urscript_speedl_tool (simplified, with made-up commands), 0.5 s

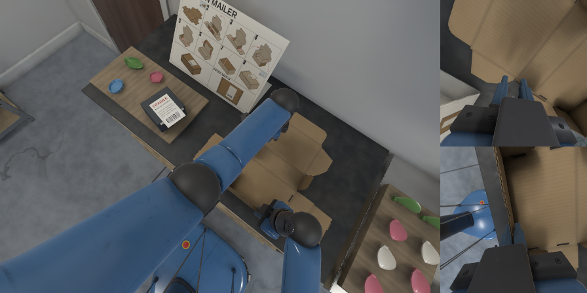R 168 688 2, -19 97 16, 61 -1 79, 7. L 204 658 270, 10 100 2, -23 4 -97, 26. Base. Camera 726, 5 95 32, 100 -5 0

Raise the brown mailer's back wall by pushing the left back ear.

right: speedl(in_tool([0.000, -0.001, 0.001, 0.00, 0.00, 0.00]), a=5)
right: rq_move(253)
left: speedl(in_tool([-0.033, -0.004, 0.012, 0.02, -0.12, 0.80]), a=5)
left: rq_move(184)
set_base([0.000, 0.000, 0.000])
